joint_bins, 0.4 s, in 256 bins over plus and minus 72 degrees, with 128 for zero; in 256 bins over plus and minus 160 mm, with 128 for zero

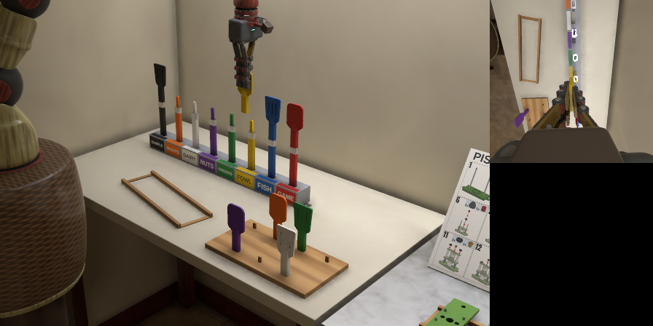R joints 21 25 17 75 0 64 -110, 654 -233 324, -1 1 -100, 100 -1 -1, 3. Torso joints 281. Base. Camera -670 -1440 889, 67 61 -42, 67 -74 0

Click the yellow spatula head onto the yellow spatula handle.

127 130 127 125 128 129 129 0 128 128 128 128
